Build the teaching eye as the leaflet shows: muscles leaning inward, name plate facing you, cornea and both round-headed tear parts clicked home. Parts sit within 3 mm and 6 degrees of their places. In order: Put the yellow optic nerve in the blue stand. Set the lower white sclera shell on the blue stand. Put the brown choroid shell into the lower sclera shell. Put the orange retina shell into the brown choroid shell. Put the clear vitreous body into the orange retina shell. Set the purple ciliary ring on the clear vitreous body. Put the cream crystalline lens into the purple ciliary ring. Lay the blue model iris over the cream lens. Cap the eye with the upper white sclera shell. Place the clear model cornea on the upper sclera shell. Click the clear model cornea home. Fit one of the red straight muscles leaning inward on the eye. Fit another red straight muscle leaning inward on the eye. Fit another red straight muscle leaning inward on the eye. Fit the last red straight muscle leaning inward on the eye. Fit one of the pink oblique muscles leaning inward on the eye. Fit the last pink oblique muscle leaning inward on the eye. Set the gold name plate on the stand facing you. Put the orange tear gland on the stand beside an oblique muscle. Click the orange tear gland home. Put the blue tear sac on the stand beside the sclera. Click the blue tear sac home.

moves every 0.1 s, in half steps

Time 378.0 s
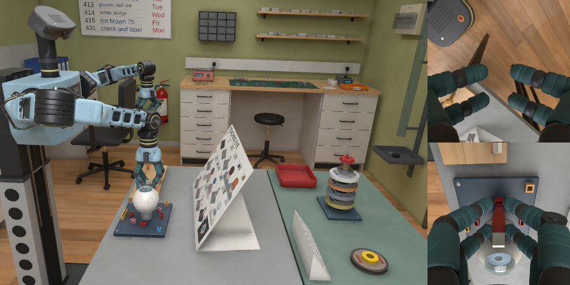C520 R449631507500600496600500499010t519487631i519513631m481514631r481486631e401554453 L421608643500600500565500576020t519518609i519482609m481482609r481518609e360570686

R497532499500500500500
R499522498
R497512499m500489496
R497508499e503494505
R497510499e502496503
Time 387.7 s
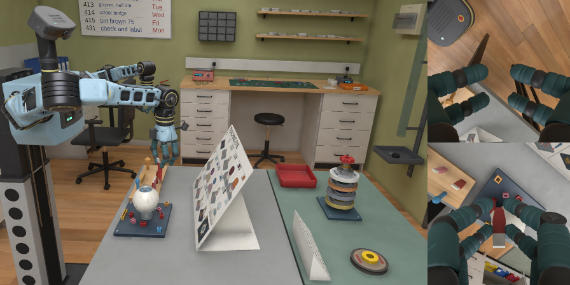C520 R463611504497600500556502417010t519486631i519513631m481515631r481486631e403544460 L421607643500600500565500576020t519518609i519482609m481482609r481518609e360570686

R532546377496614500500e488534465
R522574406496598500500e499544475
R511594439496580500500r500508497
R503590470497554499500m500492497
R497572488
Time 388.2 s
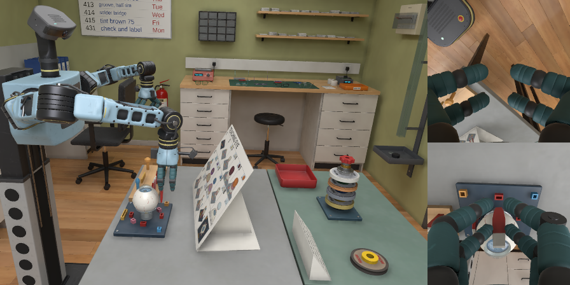C520 R467625489497600500502500400010t519486631i519513631m481514631r481486631e402551455 L421608643500600500565500576020t519518609i519482609m481482609r481518609e360570686

R493546497m500491497
R494524499
Rr500509497
hold
hold
hold
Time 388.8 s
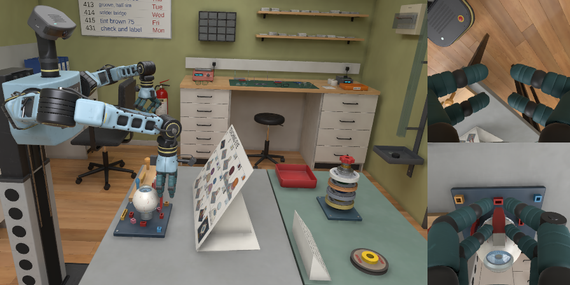C520 R466629489497600500499500400010t519486631i519513631m481514631r481486631e402553455 L421608643500600500565500576020t519518609i519482609m481482609r481518609e360570686

hold
Rm500490496
R497498502
hold
Rr500510496
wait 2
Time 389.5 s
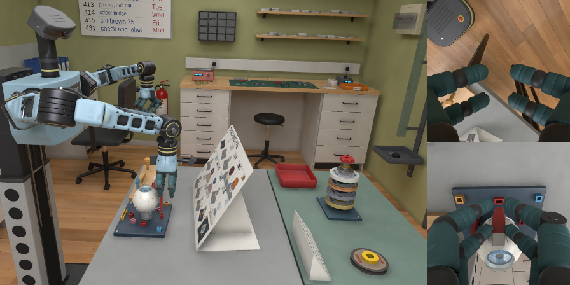C520 R466629490497600500499500400010t519486631i519513631m481514631r481486631e402553455 L421608643500600500565500576020t519518609i519482609m481482609r481518609e360570686

R500508500
R500518500
R500530500e507526500
R499534498r500511496
R498528497m500490496
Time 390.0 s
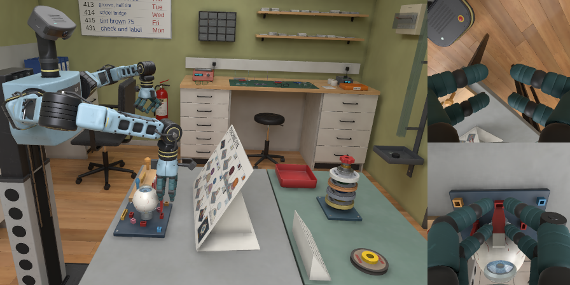C520 R466633490497600500499500400010t519486631i519513631m481514631r481486631e403556455 L421608643500600500565500576020t519518609i519482609m481482609r481518609e360570686

R499518498
R497512499m500489496
R497508499
R497510499
R497514499
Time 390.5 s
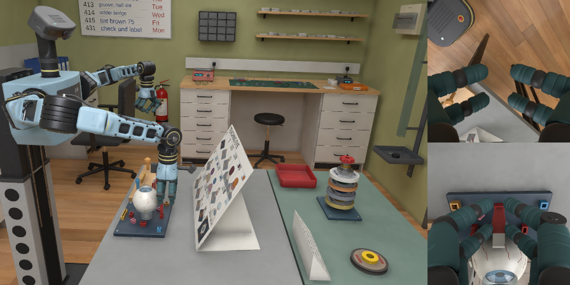C520 R466636490497600500499500400010t519486631i519513631m481514631r481486631e403558455 L421608643500600500565500576020t519518609i519482609m481482609r481518609e360570686

R499512498
Rr500512496
hold
R497500499
Rr500512495
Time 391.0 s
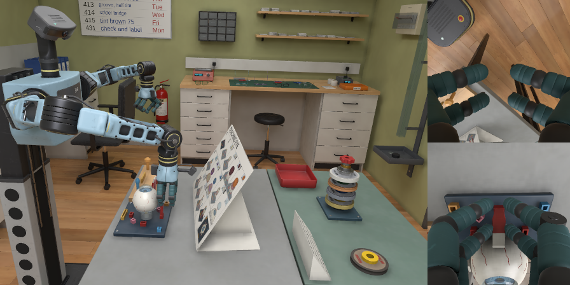C520 R466638490497600500499500400010t519486631i519513631m481514631r481486631e404558455 L421608643500600500565500576020t519518609i519482609m481482609r481518609e360570686

hold
Rt500494500i500507500m500495497r500506496
Rm500496497r500505496
Ri500505500m500496497r500504496
Rm500497497r500503497
Rm500497498r500502498
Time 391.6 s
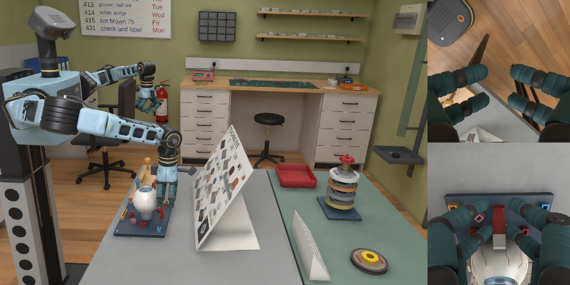C520 R466638489497600500499500400022t519481631i519519631m481515630r481485629e404558455 L421608643500600500565500576020t519518609i519482609m481482609r481518609e360570686

Rm500498499r500501499
Rm500499500
Rm500500501r500500501
Rm500501500r500499501
Rm500501500r500499501
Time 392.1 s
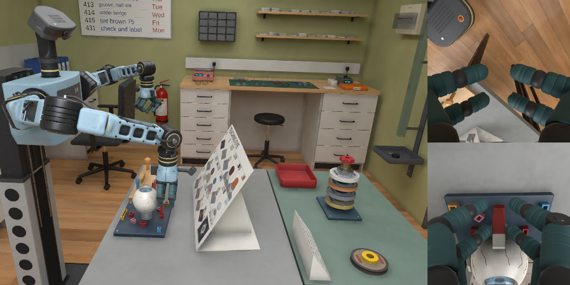C520 R466638489497600500499500400022t519480631i519519631m481516630r481484630e404558455 L421608643500600500565500576020t519518609i519482609m481482609r481518609e360570686

Rm500502500r500498501
Rm500503501r500497501
hold
Rm500502501
hold
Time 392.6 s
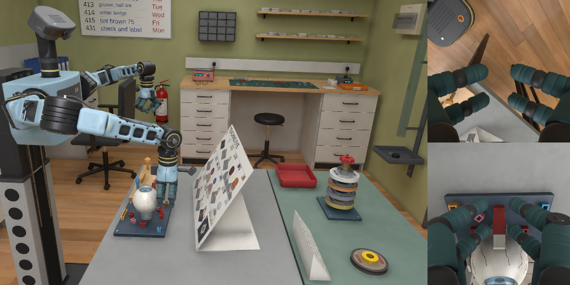C520 R466638490497600500499500400022t519480631i519519631m481519631r481481631e404558455 L421608643500600500565500576020t519518609i519482609m481482609r481518609e360570686

hold
hold
R507484500
R514468500i500501500m500501500r500499500
R516440507500490500500
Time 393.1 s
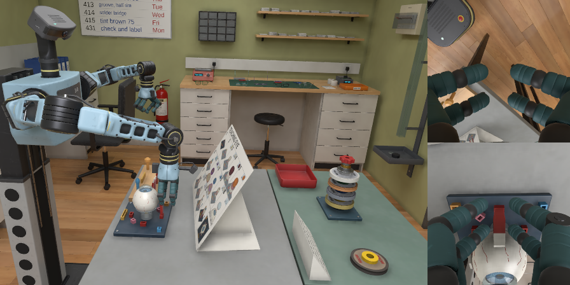C520 R467636490497600500499500400023t519480631i519519631m481519631r481481631e404558455 L421607643500600500565500576020t519518609i519482609m481482609r481518609e360570686

R508424516500476500500
R489424542500444500500
R471440567501414502500e504472514
R462462583501392502500e510478520
R459478586501380502500
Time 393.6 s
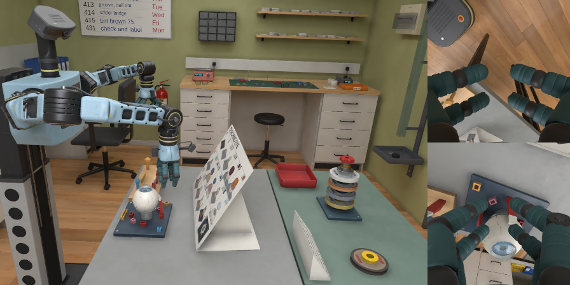C520 R465624500497600499543500410023t519480631i519520631m481520631r481480631e404553457 L421607643500600500565500576020t519518609i519482609m481482609r481518609e360570686

R460490584501376502500
R462496580501376502500
R465500576501376502500e518500524
R465502573501376502500e519500526
R466502571503374501500e519500526
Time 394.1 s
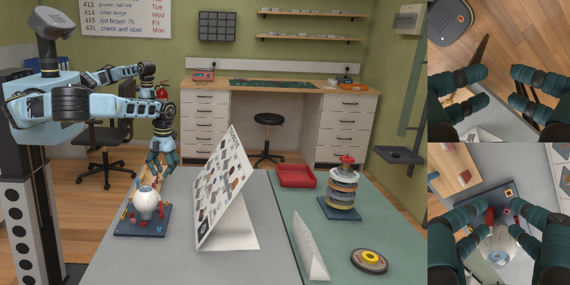C520 R459623513498600496593500463023t519480631i519520631m481520631r481480631e407553461 L421608643500600500565500576020t519518609i519482609m481482609r481518609e360570686

R466502571504374502500e519504526
R468504569504374502500e520506528
R468504569504376502500e521508530
R466504571504376502500e520506532
R464504572503376501500
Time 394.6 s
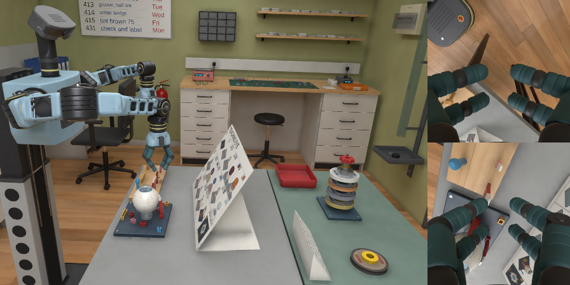C520 R453624527499600497590502544023t519480631i519520631m481520631r481480631e411553467 L421608643500600500565500576020t519518609i519482609m481482609r481518609e360570686

R462504575503374501500
R462506580503376501500
R458510585504378502500e525514548
R459516586504388502500e525510555
R464520574504408502500
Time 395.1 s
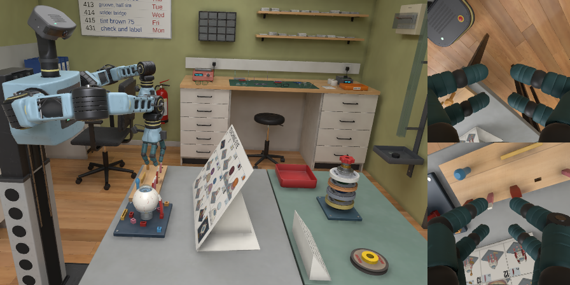C520 R445626545500600499523501597023t519480631i519520631m481520631r481480631e415555475 L421608643500600500565500576020t519518609i519482609m481482609r481518609e360570686

R473524555503432501500
R482518532503460501500
hold
hold
hold
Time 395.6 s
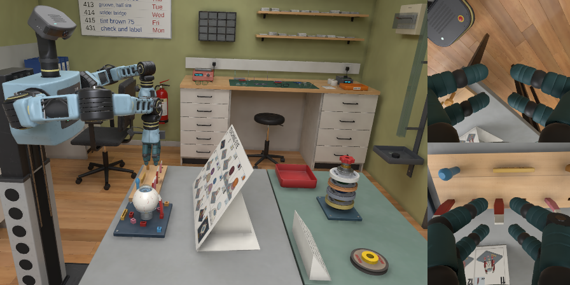C520 R443629550500600500500500600023t519480631i519520631m481520631r481480631e417557480 L421608643500600500565500576020t519518609i519482609m481482609r481518609e360570686

hold
R497516499
R497534499502498499500
R497550499
R499556498
R499550498
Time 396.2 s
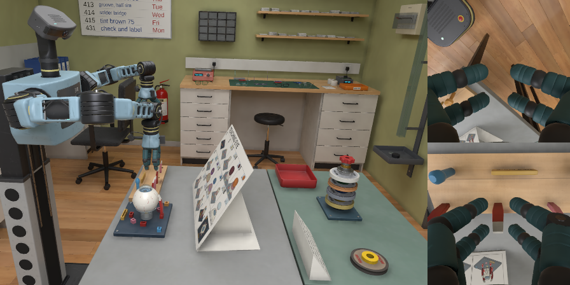C520 R443634551500600500499500600023t519480631i519520631m481520631r481480631e418560480 L421608644500600500565500576020t519518609i519482609m481482609r481518609e360570686

R499538498
R498524497
R498512497
hold
Rt500505500i500494500m500495500r500504500
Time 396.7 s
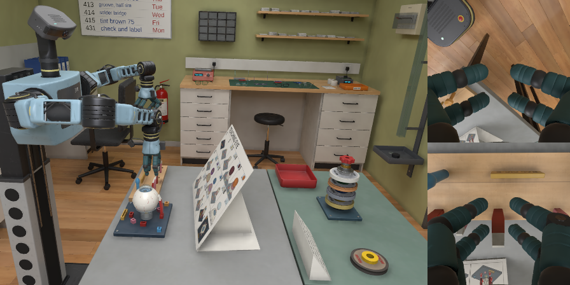C520 R443640551500600500499500600023t519480631i519520631m481520631r481480631e419563481 L421608644500600500565500576020t519518609i519482609m481482609r481518609e360570686

hold
Rm500495500r500504500
Rt500501500i500498500m500499500r500501500
Rt500504499i500494498m500494498r500506498
Rt500507497i500489495m500490496r500510496
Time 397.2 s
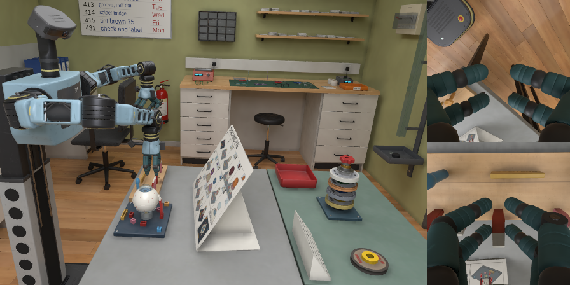C520 R443640551500600501499499600013t519485631i519514631m481516631r481484631e419563481 L421608644500600500565500576020t519518609i519482609m481482609r481518609e360570686

Ri500489496m500489496r500511496
Ri500493497
hold
Rt500501500
Rt500497502i500505502m500497499r500503499
hold
Rt500499501i500502501m500495499r500505499
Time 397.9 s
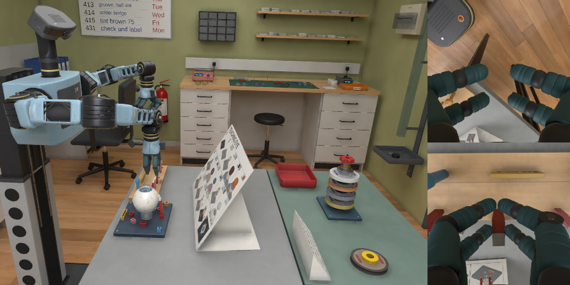C520 R443640551500600501499499600001t519490629i519507628m481514630r481485630e419563481 L421608644500600500565500576020t519518609i519482609m481482609r481518609e360570686

Rt500497501i500506502m500499501r500502501
Ri500505502
Rr500503501
R498500497m500498500r500503500
Rm500497499
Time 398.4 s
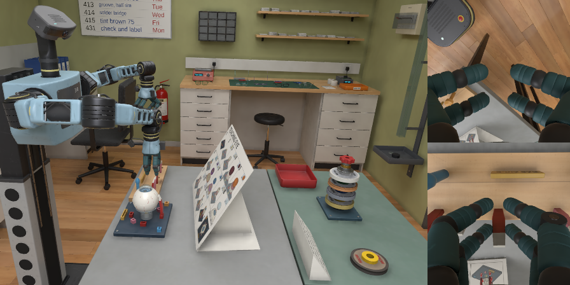C520 R443640551500600501499499600010t519487631i519513631m481515632r481485632e418563481 L421608644500600500565500576020t519518609i519482609m481482609r481518609e360570686

Rr500503499
Rr500504499
Rm500497499
Rm500496498
Rr500504498
R499492498
R499478498m500495499r500505498
R498460497
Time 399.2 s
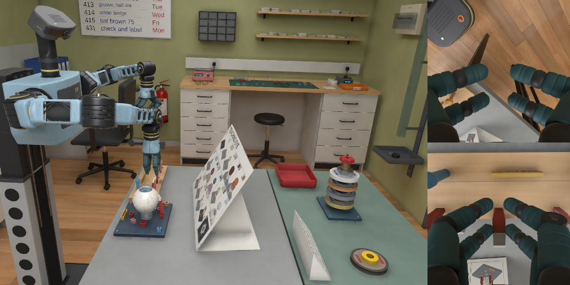C520 R443639550500600501499499600011t519486631i519513631m481515631r481485631e418563481 L421608644500600500565500576020t519518609i519482609m481482609r481518609e360570686

R497440495e494468494
R493420488
R487398475499500498500m500494498r500505498
R478404445
R466430411
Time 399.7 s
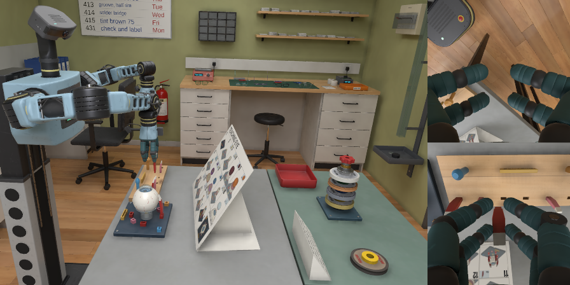C520 R442624548501600500499500600011t519486631i519513631m481515632r481486631e416555476 L421608644500600500565500576020t519518609i519482609m481482609r481518609e360570686

R457466381501500497500r500506498e438484388
R454494361m500493497e424498378
R456508353501502497500
R461516350
R467518349
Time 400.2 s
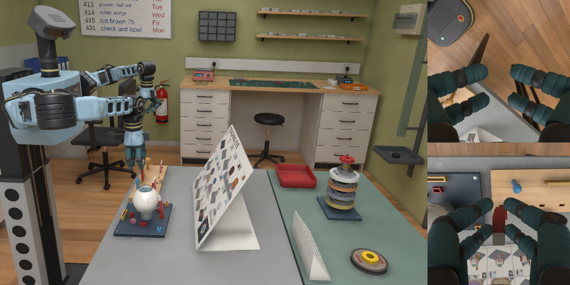C520 R434622520503600501499499600011t519486631i519513631m481514631r481485631e401555453 L421608643500600500565500576020t519518609i519482609m481482609r481518609e360570686

R475520346
R482520349499500498500r500507497
R486520356
R490524381m500493497
R496532418
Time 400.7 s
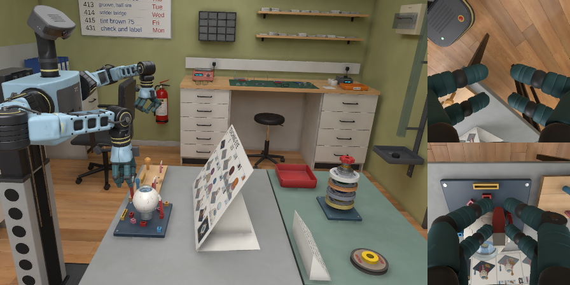C520 R431625494504600502499498600011t519486631i519513631m481514631r481486631e379563437 L421607643500600500565500576020t519518609i519482609m481482609r481518609e360570686

R498532452m500492498r500507498
Rm500492498r500508498
R501512490
hold
hold
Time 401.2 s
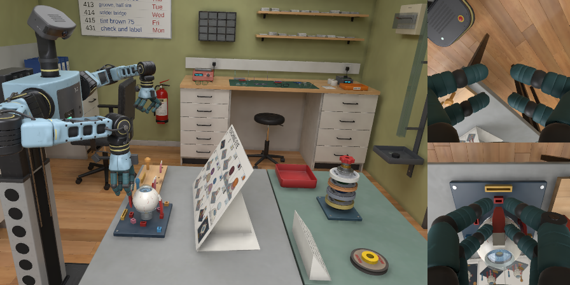C520 R432629489504600501499499600011t519486631i519513631m481514631r481486632e376565435 L421608643500600500565500576020t519518609i519482609m481482609r481518609e360570686

hold
Rm500491497r500509497
hold
hold
R498498501
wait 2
R497508502r500510496
R494518501500502500500
R494530501m500491496
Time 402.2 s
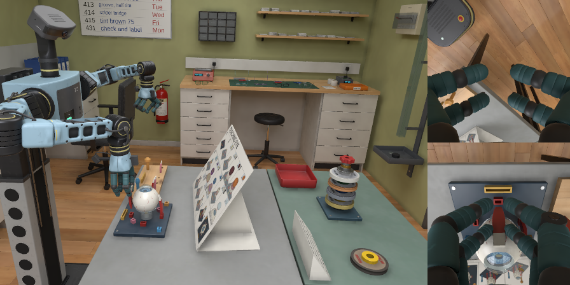C520 R431631490504600501500499600011t519486631i519513631m481514632r481486631e376565435 L421607643500600500565500576020t519518609i519482609m481482609r481518609e360570686

R496536500m500490496e507500503
R497530499
R497520499
R497510499
R497508499r500510496
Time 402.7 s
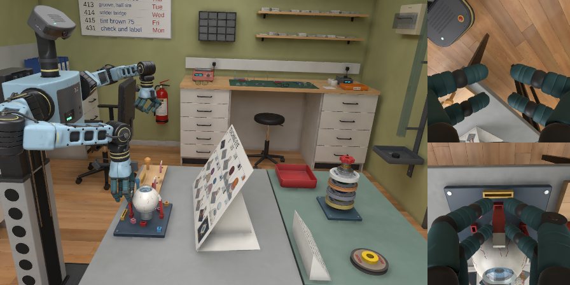C520 R431635490504600501500499600011t519486631i519513631m481514631r481486631e377565435 L421607643500600500565500576020t519518609i519482609m481482609r481518609e360570686

R497510499
R499514498
R500512500m500489496
hold
hold
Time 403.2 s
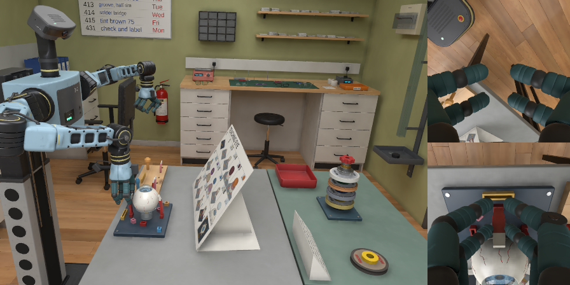C520 R431637490504600501500499600011t519486631i519513631m481514631r481486631e377566435 L421607643500600500565500576020t519518609i519482609m481482609r481518609e360570686

hold
R497500499r500511496
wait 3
Rt500494500i500506500m500495496r500504496
Rm500496496r500503496
Rm500497497r500502497
Rm500498498r500502498
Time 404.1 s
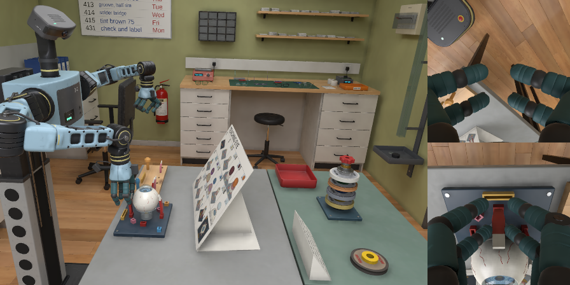C520 R431638489504600501500499600022t519481631i519519631m481515629r481485629e377566435 L421607643500600500565500576020t519518609i519482609m481482609r481518609e360570686

Rm500499499r500501499
Rm500500499
Rr500501500
Rm500501500r500500501
Rm500502501r500499501
Rr500498501
Rm500503502r500497501
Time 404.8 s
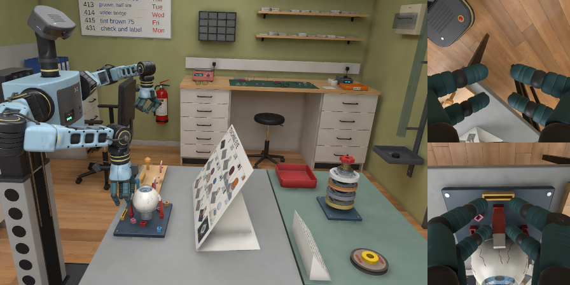C520 R431638489504600501500499600022t519480631i519519631m481517629r481483630e377566435 L421607643500600500565500576020t519518609i519482609m481482609r481518609e360570686

hold
Rr500498501
hold
hold
hold
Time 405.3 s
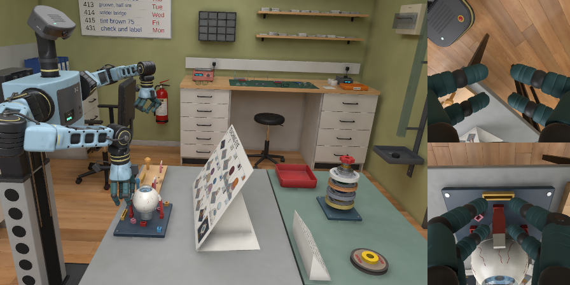C520 R431638489504600501500499600022t519480631i519519631m481519631r481481631e377566435 L421607643500600500565500576020t519518609i519482609m481482609r481518609e360570686

hold
R488484500i500501500m500501500r500499500
R479468501
R480440505
R489422516
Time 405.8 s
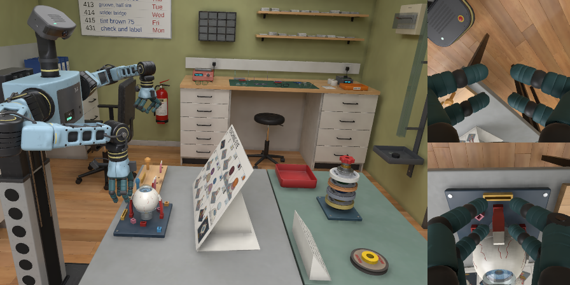C520 R429634490504600501500499600023t519480631i519520631m481520631r481480631e375565435 L421608643500600500565500576020t519518609i519482609m481482609r481518609e360570686

R512424554499500503500
R533442595e596454549
R552470630499498506500e633448578
R560492646499498506500
R555508642
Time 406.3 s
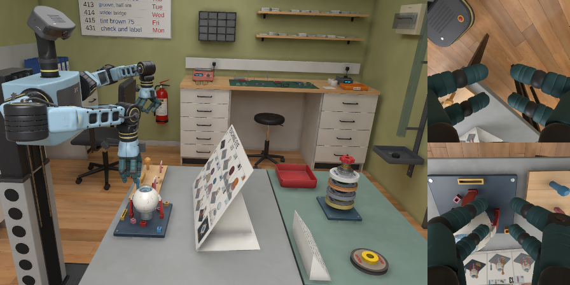C520 R436624506502600500500500600023t519480631i519520631m481520631r481480631e392558444 L421608643500600501565500576020t519518609i519482609m481482609r481518609e360570686

R546518627
R534524597501500502500
R522528566
R513522536
hold
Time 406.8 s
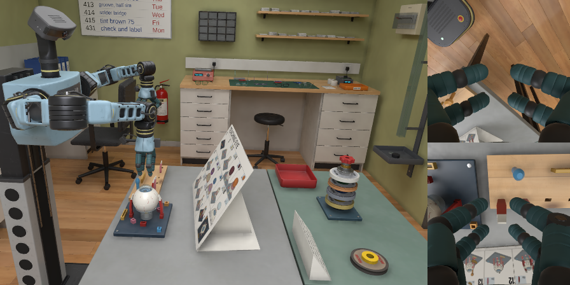C520 R443628525499600499500501600023t519480631i519520631m481520631r481480631e407557459 L421608644500600500565500576020t519518609i519482609m481482609r481518609e360570686

R500506504
hold
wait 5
R498500497
hold
hold
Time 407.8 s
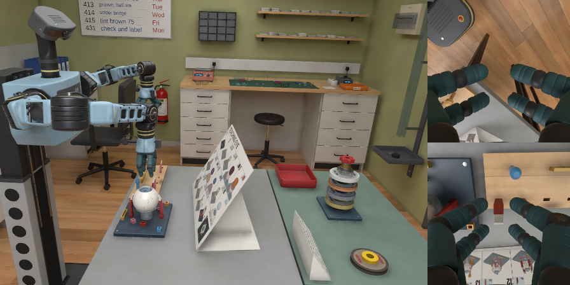C520 R443629526500600500500500600023t519480631i519520631m481520631r481480631e407558460 L421608643500600500565500576020t519518609i519482609m481482609r481518609e360570686

R498516497
R498534497
R498550497
R499556498
R499550498502498499500e507514507
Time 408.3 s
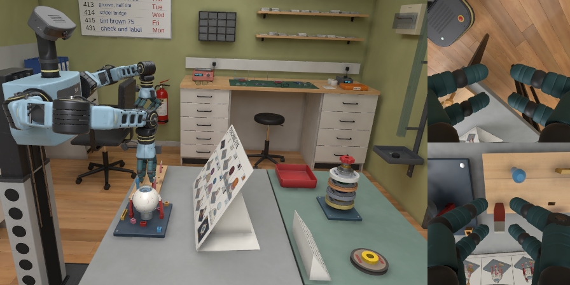C520 R443635525500600500500500600023t519480631i519520631m481520631r481480631e408561460 L421608643500600500565500576020t519518609i519482609m481482609r481518609e360570686

R499540498e506512506
R497524499
hold
hold
Rt500504500i500495500m500495500r500505500
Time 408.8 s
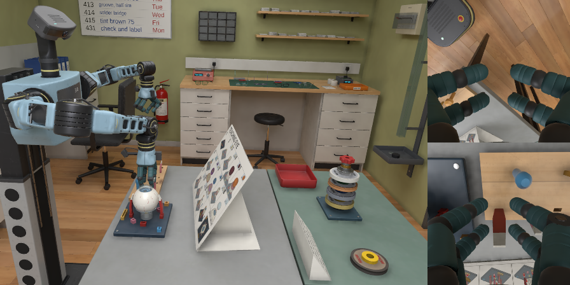C520 R443640525500600500499500600023t519480631i519520631m481520631r481480631e409562460 L421608643500600500565500576020t519518609i519482609m481482609r481518609e360570686

hold
Rt500504500i500495500m500495500r500505500
Rt500501500i500497499m500497499r500503499
Rt500504499i500493498m500493498r500507498
Rt500507498i500489496m500489496r500511496
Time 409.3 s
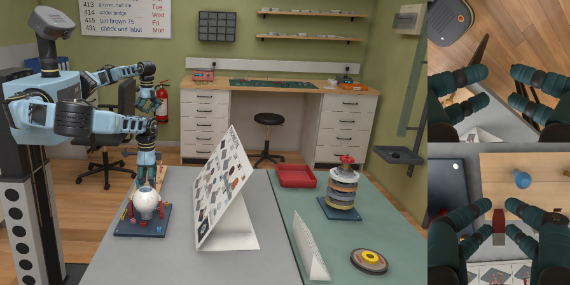C520 R443640525500600500499500600014t519485631i519515631m481515631r481484631e409562460 L421608643500600500565500576020t519518609i519482609m481482609r481518609e360570686

Rt500506498m500489496r500511496
hold
Rt500496502i500507503m500499500r500501500
hold
hold
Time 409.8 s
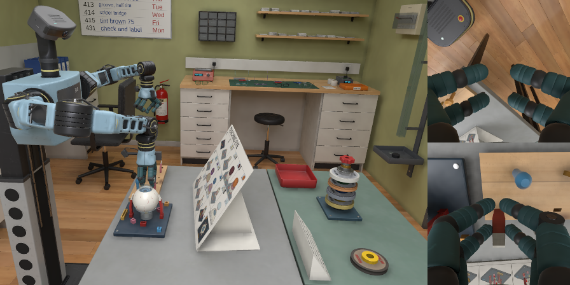C520 R443640525500600500499500600006t519488631i519510630m481515631r481485631e409562460 L421608643500600500565500576020t519518609i519482609m481482609r481518609e360570686

Rm500498500r500502500
Rr500503500
R499492498m500497500
R499480498
R498460497500498500500m500496499r500504499
